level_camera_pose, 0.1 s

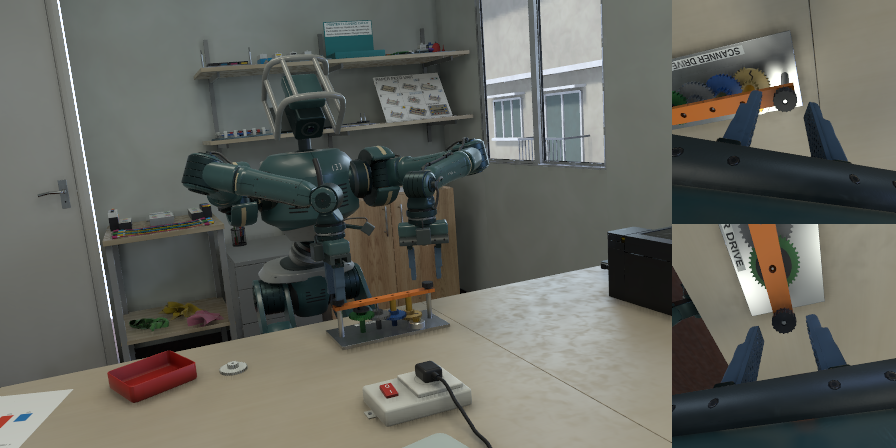R -36 367 1277, 0 100 1, 33 1 -95, 46. L 174 365 1348, 0 100 0, 99 0 -12, 45. Base. Camera 1233, -2 17 99, 100 10 0
R491592569500600501533501405046 L544591587500600500599500488045 B500500500

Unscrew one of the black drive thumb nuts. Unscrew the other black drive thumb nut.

R491596569500600501531501405046 L544595587500600500599500488045
